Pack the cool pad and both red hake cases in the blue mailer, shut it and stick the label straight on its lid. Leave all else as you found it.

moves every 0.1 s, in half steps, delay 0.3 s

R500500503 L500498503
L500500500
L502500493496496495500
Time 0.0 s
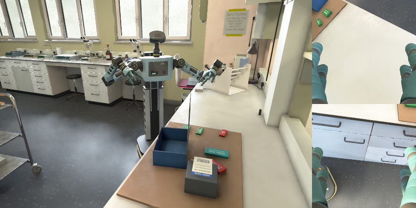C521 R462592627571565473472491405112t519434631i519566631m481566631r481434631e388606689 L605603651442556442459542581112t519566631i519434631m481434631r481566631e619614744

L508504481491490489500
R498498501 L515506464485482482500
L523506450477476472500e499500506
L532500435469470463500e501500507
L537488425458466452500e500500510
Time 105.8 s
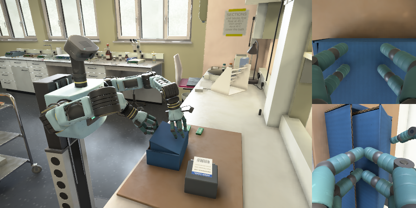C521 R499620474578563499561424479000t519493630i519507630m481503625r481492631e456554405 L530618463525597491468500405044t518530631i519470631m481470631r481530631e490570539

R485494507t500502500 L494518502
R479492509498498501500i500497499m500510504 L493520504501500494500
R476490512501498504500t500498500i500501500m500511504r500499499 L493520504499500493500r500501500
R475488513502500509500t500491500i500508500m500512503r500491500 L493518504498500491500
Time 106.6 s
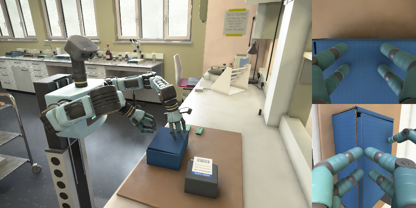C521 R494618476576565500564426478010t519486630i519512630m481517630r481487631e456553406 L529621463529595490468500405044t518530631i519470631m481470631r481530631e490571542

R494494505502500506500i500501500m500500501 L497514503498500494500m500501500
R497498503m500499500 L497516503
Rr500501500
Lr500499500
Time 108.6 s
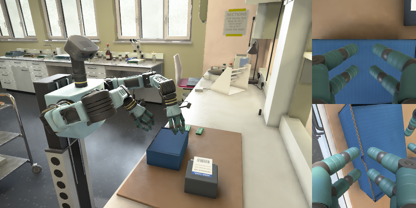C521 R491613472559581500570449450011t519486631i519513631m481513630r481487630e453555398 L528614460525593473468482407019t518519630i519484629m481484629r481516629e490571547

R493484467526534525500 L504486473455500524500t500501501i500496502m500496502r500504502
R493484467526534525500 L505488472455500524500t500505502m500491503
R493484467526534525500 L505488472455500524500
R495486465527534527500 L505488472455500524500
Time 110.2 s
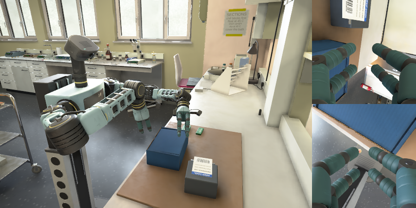C521 R487604449514594532513530406013t519485631i519514631m481514631r481486631e434568372 L531607444491547412495412453022t518519631i519481631m481481631r481519631e489595552

R494490477520524517500e470504483
R494492484514518514500e480504488
R497494490509512508500
hold
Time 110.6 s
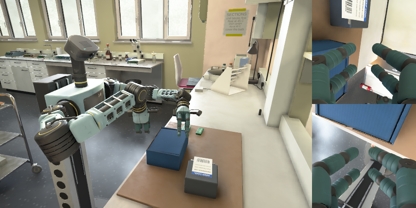C521 R486602445509590542495542410013t519485631i519514631m481514631r481486631e430570369 L531607444491547412495412453022t518519631i519481631m481481631r481519631e489595552

hold
hold
hold
B507506494
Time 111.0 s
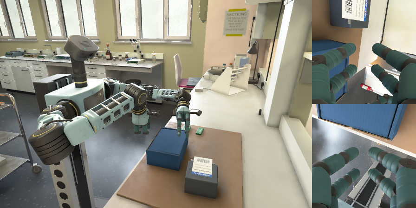C521 R486602443508588546487547413013t519485631i519514631m481514631r481486631e427570367 L531607444491547412495412453022t518519631i519481631m481481631r481519631e489595552

B518515483
R504500505 B531524471
B539530464
B544534461
B543533462
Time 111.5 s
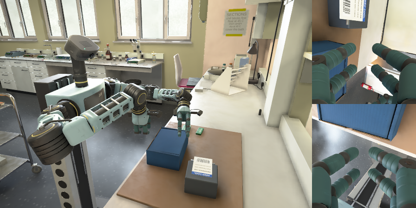C521 R488601442510588546484547413013t519485631i519514631m481514631r481486631e429570370 L533606442489547413493412453022t518519631i519481631m481481631r481519631e500595551

B537529466
B526521475
B514511486
hold
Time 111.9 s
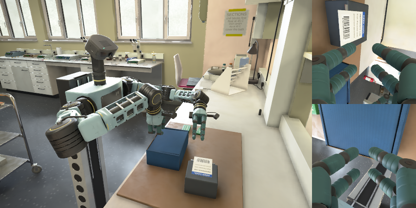C521 R504602442513589545475547415013t519485631i519514631m481514631r481486631e435570375 L549607437479547414490412454022t518519631i519481631m481481631r481519631e521595549

hold
hold
hold
hold
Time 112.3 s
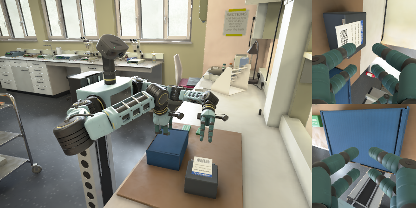C521 R510601441516589544471547416013t519485631i519514631m481514631r481486631e437570377 L554607434475547415487412455022t518519631i519481631m481481631r481519631e532595547

hold
hold
hold
L497510505
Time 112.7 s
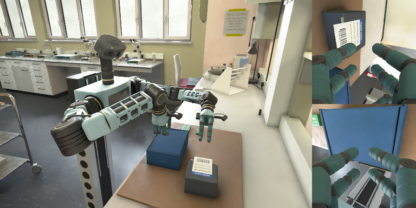C521 R509602440516588544471547416013t519485631i519514631m481514631r481486631e437570377 L553607433475547415487412455022t518519631i519481631m481481631r481519631e531595547

L501528507
L503560513
L503584516
L499594508
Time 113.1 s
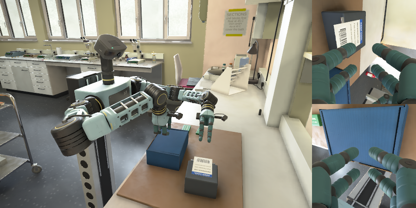C521 R509601441516588544471547416013t519485631i519514631m481514631r481486631e437570377 L553607433475547415487412455022t518519631i519481631m481481631r481519631e532595547

L495588497500502500500
L490566475
L485542460
L482522453
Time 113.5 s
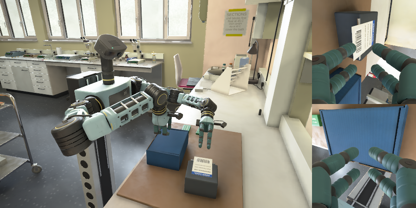C521 R509601441516588544471547416013t519485631i519514631m481514631r481486631e437570377 L554618435475547415487412455022t518519631i519481631m481481631r481519631e530601549

L483510454
L488502466
L491498476
hold
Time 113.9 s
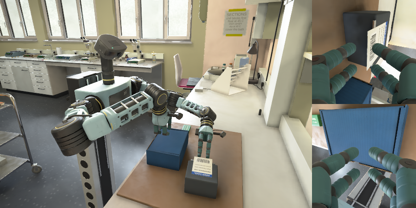C521 R509601441516588544471547416013t519485631i519514631m481514631r481486631e437570377 L552627430474547415487412455022t518519631i519481631m481481631r481519631e529605543

hold
hold
Lt500496500i500505500m500504500r500495500
hold
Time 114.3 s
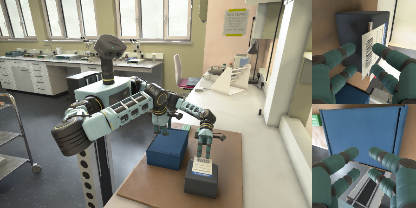C521 R509601440516588544471547416013t519485631i519514631m481514631r481486631e437570377 L550628425475547416487412455022t518519631i519481631m481481631r481519631e528604539

Lt500496500i500505500m500504500r500495500
Lt500496500i500505500m500504500r500494500
Lt500496500i500505500m500504500r500495500
Lt500496500i500505500m500504500r500495500
Lt500496500i500505500m500504500r500494500
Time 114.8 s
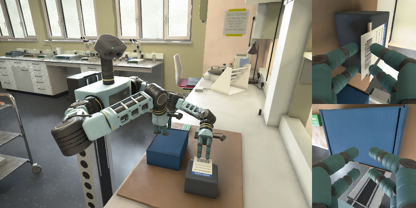C521 R509601441516588544471547416013t519485631i519514631m481514631r481486631e437570377 L550627424475547415487412455014t518515631i519485631m481485631r481515631e528604539

Lt500496500i500505500m500504500r500494500
Lt500496500i500505500m500504500r500495500
Lt500495500m500504500r500500499
Lt500501500i500501499m500505500r500500499
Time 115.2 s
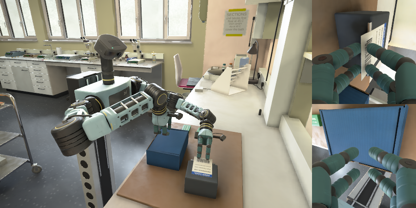C521 R509601441516588544471547416013t519485631i519514631m481514631r481486631e437570377 L550627425475547415487412455003t518510631i519491631m481489631r481509631e528604539

Lt500498499i500506497m500504498r500492497
Lt500495497i500511495m500508496r500486495
Lt500491496i500514493m500511494r500483493
hold
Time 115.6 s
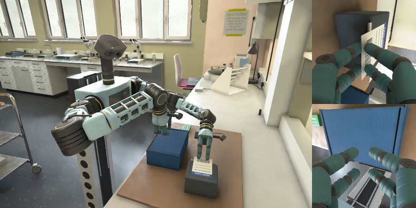C521 R509601441516588544471547416013t519485631i519514631m481514631r481486631e437570377 L550627425475547415487412455000t518508631i519492632m481492632r481509632e528604539

L498496501r500486493
L500490503r500486493
L498480504
L498470504
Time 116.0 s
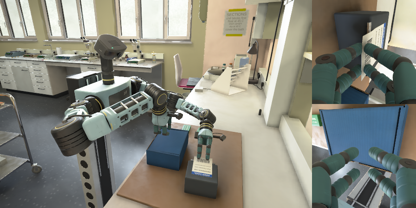C521 R509601440516588544471547416013t519485631i519514631m481514631r481486631e437570377 L550627424475547415487412455000t518507630i519494631m481493631r481506631e528604539

L498456504
L499442506
L499428506
L500422503
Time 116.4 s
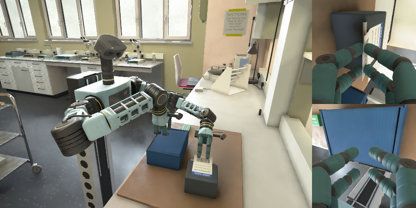C521 R509602440516588544471547417013t519485631i519514631m481514631r481486631e437570377 L550624424475547416487412455000t518507630i519494631m481493630r481506631e529602539

L498432501
L497450503
L497470503
hold
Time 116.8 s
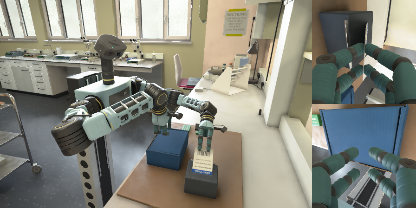C521 R509601441516588544471547416013t519485631i519514631m481514631r481486631e437570377 L550614425475547415487412455000t518507630i519495630m481493630r481505631e530597539

hold
hold
hold
L492496509
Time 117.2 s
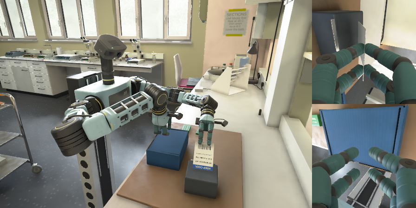C521 R509601441516588544471547416013t519485631i519514631m481514631r481486631e437570377 L550609425475547415487412455000t518507630i519495630m481493630r481505631e531595539

L485492520i500511495
L471484540
L455478558502500499500
L440470581
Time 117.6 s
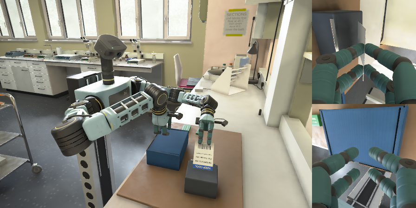C521 R509601440516588544471547416013t519485631i519514631m481514631r481486631e437570377 L550609425475547415487412455000t518507630i519495630m481493630r481505631e531595539

L428464595504502499500
R499502506 L420464605
R504504507502500499500 L417468607504504499500
R505508509504500499500 L415480607507506499500
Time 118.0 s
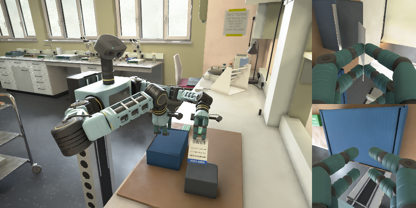C521 R509601440516588544471547417013t519485631i519514631m481514631r481486631e437570377 L545606432476548416486412454000t518507630i519495630m481493630r481505631e532595549

R506508511 L415492607509506498500
R505510512504500499500 L420502597512508498500
R503508510504500499500 L429510584512506498500e473482574
R502506509 L446512563509506498500
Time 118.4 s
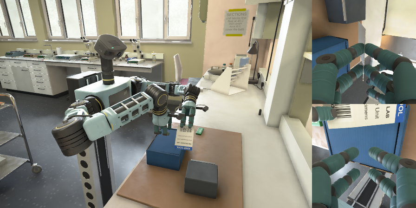C521 R510602441516588545471548417013t519485631i519514631m481514631r481486631e438571377 L531601451475550417485414452000t518507630i519495630m481493630r481505631e529593571

L462510545
L478504526503504500500
L487502513
hold
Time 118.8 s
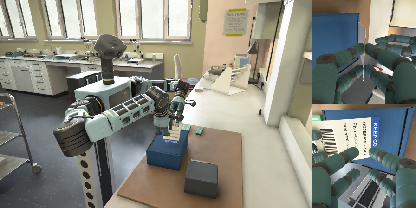C521 R510603443516587547472550418013t519485631i519514631m481514631r481486631e438572377 L521602463474555420483416448000t518507630i519495630m481493630r481505631e526591581

hold
hold
R497502500 L498506501
R498508501 L498514501
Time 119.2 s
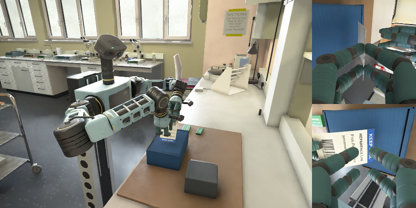C521 R511604443516587547472550418013t519485631i519514631m481514631r481486631e438572377 L518603466473555421482417448000t518507630i519495630m481493630r481505631e524590584

R498518501498500501500 L500530503
R500526503 L501542507
R499536506496500501500 L503552516
R499542506 L505556522
R499542506496498501500 L506554523
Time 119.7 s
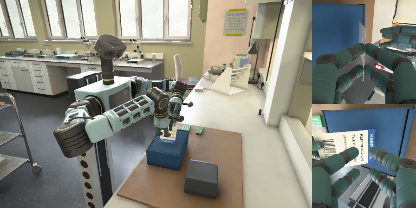C521 R511605443516587547471550418013t519485631i519514631m481514631r481486631e438572377 L518605466473555421482417448000t518507630i519495630m481493630r481505631e524592584

R498538504 L505550522
R498530504 L503542516502500499500
R500520503497500500500 L502530512
R498512501 L499518506
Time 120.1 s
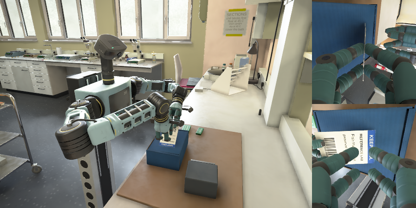C521 R511611444516588546471548417013t519485631i519514631m481514631r481486631e439574377 L519613469473555421482417448000t518507630i519495630m481493630r481505631e522594587

hold
hold
hold
R498498501
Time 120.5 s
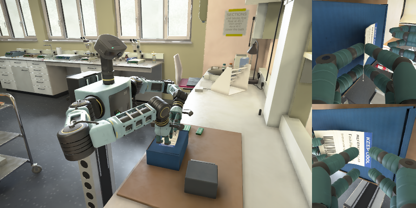C521 R511615444515588544472547416013t519485631i519514631m481514631r481486631e440575377 L520619471473556422481417447000t518507630i519495630m481493630r481505631e520595589

hold
R501500507 Li500510496
R508506516
R517514530
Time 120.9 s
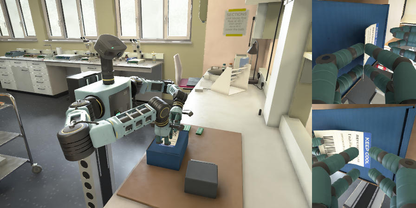C521 R511616444515588544472547416013t519485631i519514631m481514631r481486631e440575377 L520619471473556422481417447000t518507630i519495630m481493630r481505631e520595589

R527524542
R526530544
R520534533
R509532521
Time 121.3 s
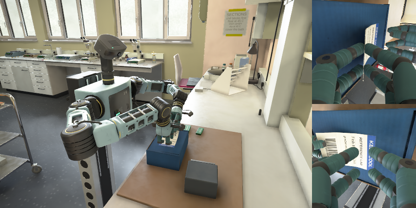C521 R513617447515588544472547416013t519485631i519514631m481514631r481486631e442575378 L520619471473556422481417447000t518507630i519495631m481493630r481505631e520595589

R502526512
R499518506
hold
Ri500505502m500503501
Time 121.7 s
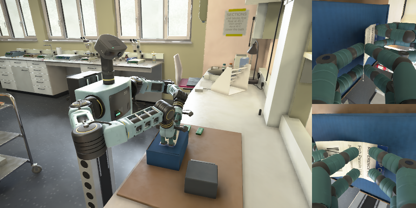C521 R516622452515589544471547416011t519485631i519513631m481514631r481486631e448577380 L520619471473556422481417447000t518507630i519495631m481493630r481505631e520595589

Rm500505502
Ri500508503
Ri500509503m500506503
Ri500510504m500507503 Lt500494497i500508496m500508496r500490495
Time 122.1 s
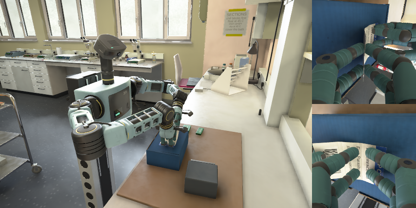C521 R516623452516589544472547416008t519485631i519510629m481511629r481486631e448577380 L520619471473556422481417447000t518507630i519495631m481494630r481505631e520595589

Ri500511504m500508503 Lt500498499i500503499m500503499r500497499
Ri500511504m500509503 Lt500501500i500499500m500499500r500501500
Ri500512504m500509503 Lt500503500i500497500m500497500r500503500
Ri500513505m500510504 Lt500505500i500494500m500495500r500505500
Ri500514505m500510504 Lt500510500i500487500m500489500r500512499
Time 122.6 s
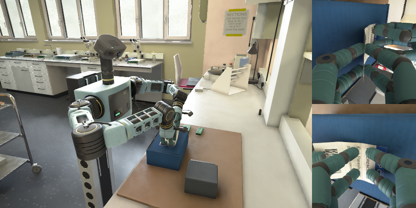C521 R516623452516589544472547416008t519485631i519510629m481511630r481486631e448577380 L520619471473556422481417447000t518507630i519495631m481493630r481506631e520595589

Ri500515505m500511504 Lt500508501i500486500m500492501r500510500
Ri500515505m500511504 Li500488500r500507500
Ri500515505m500511504 Li500492499
Ri500516505m500512504 Lm500499500
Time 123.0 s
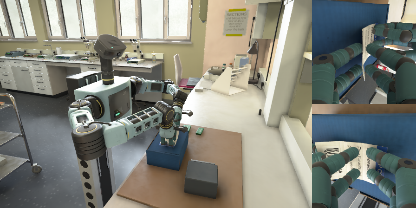C521 R516623452516588544472547416009t519485631i519511630m481512630r481486631e448577380 L520619471473556422481417447007t518512630i519489631m481488630r481511631e520596589

Ri500517505
Rm500513504 Li500499500
Ri500518505 Li500501500
Ri500518505m500514504
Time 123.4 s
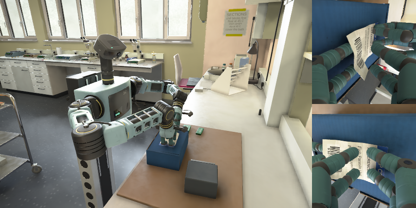C521 R516622452516588544472547416010t519485631i519511630m481512631r481486631e448577380 L520619471473556422481417447023t518517631i519478631m481483631r481518631e520596589

Ri500519504 Li500503501
Li500503501
Ri500520504m500514503 Li500503501
Rm500514503 L500500500i500503500
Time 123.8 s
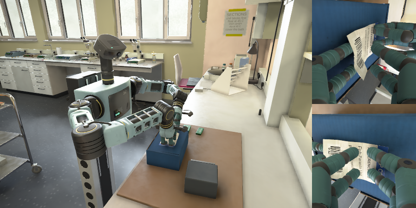C521 R516622452516588544472547416010t519485631i519512631m481513631r481486631e448577380 L520619471473556422481417447023t518517631i519478630m481483631r481518631e520596589

Ri500520504m500514503
Ri500520504m500514503 Li500502500
hold
Ri500521504 Li500501500
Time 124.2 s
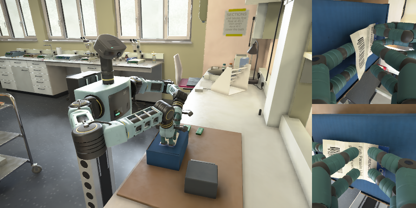C521 R516622452516588544472547416011t519485631i519513631m481514631r481486631e448577380 L520619471473556422481417447020t518517631i519481631m481483631r481518631e520596589

Rm500514503
L500500497
hold
Ri500521505m500514504 L502500496
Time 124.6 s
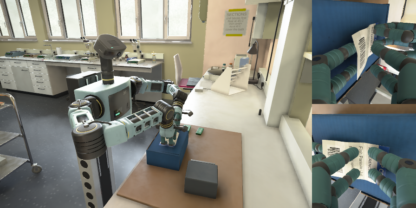C521 R516622453516588544472547416012t519485631i519513631m481514631r481486631e448577380 L520619472473556422481417447018t518517631i519483631m481483631r481518631e520596589

hold
Ri500522505 L500500497
hold
Li500499499
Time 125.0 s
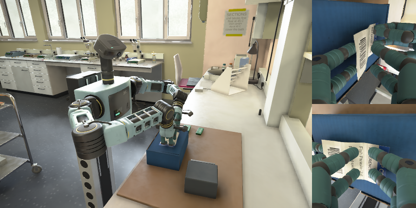C521 R516622453516588544472547416012t519485631i519514631m481514631r481486631e448577380 L520619471473556422481417447018t518517631i519483631m481483631r481518631e520596589

L500500500
Ri500522504 L502500506
L504500515
Ri500523504 L509498526
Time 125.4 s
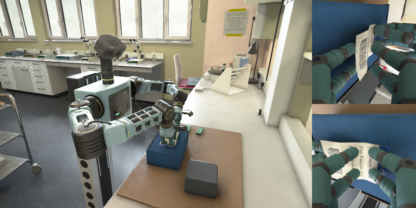C521 R516622453516588544472547416012t519485631i519514631m481515631r481486631e448577380 L520619471473556422481417447018t518517631i519483631m481483631r481518631e520596589

L514498535
Rm500515503 L517496546
Rm500516504 L518494547i500500499
Ri500525505 L511496535
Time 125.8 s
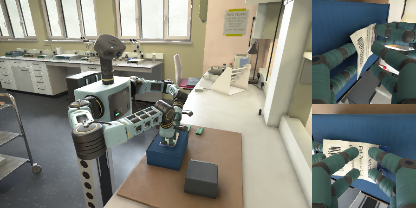C521 R516622452516588544472547416011t519485631i519513630m481513631r481486631e449577380 L520620472472556422481417447019t518517631i519482631m481483631r481518631e519595591

L507500518
Rm500514503 Li500500501
L501500502
hold
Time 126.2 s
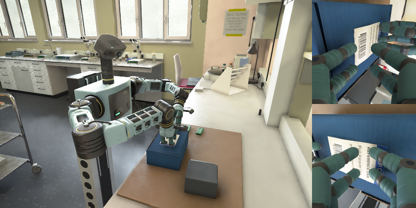C521 R517622453516588544472547416013t519485631i519515631m481515631r481486631e448577380 L523619479473556421481417448019t518517631i519482631m481483631r481518631e516594595

hold
hold
R501516507e504496502 L502494506t500511500i500490500m500489500r500510500
R504516517m500513503e514494507 L504486515
R510516534i500522504e527496514 L511474535m500491500
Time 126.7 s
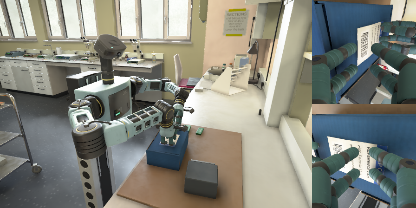C521 R517622453516588544472547416013t519485631i519515631m481515631r481486631e448577380 L523619480473556422481417447019t518517631i519482631m481483631r481518631e515594596

R515516553i500521504 L519462552
R522518570i500518504m500509502 L524454566
R525520578i500515504m500506502 L526452572
R527520579i500514504m500504502 L521460560
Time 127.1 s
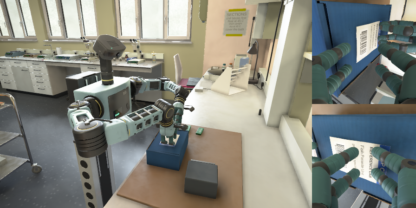C521 R517621454517589543472546416018t519485631i519519632m481520632r481486631e450575381 L524616483473556422481417447038t518528631i519473632m481473631r481527631e514593597

R524520579i500512503m500502501 L516470544
R514518574i500510503m500501501 L510484525
R504518564i500510503m500500501
R484518544i500509503
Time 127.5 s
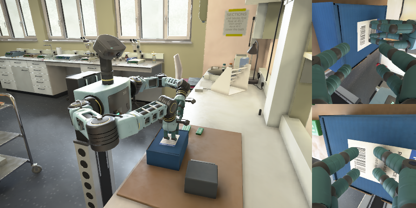C521 R521621465516589542471545415019t519485631i519521632m481521633r481486631e458574386 L527609493474556422481417447040t518528631i519472631m481472631r481528631e509588604

R470516520i500508503m500499500
R462516492
R464512465i500510504m500501500
R465510446i500512504
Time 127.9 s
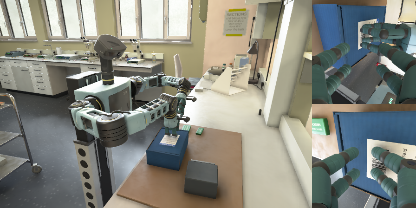C521 R522621473516589543472546416016t519485631i519517632m481517632r481486631e464573391 L529608495473556422481417447040t518528631i519472631m481472631r481528631e507587605

R468508433m500503501
R471508428
R473506426i500516503
R475500432i500517503m500504501
